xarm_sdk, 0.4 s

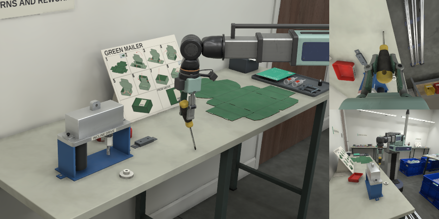R 448 -483 930, -1 0 -100, 28 96 0, 31. Camera 1678 520 1581, -69 -62 -38, -68 73 5
arm.set_servo_cartesian([448.0, -483.3, 929.5, -180.0, -0.4, 163.6])
arm.set_gripper_position(276)

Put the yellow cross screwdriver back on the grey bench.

arm.set_servo_cartesian([525.5, -506.5, 867.5, -180.0, -0.1, 163.7])
arm.set_gripper_position(242)
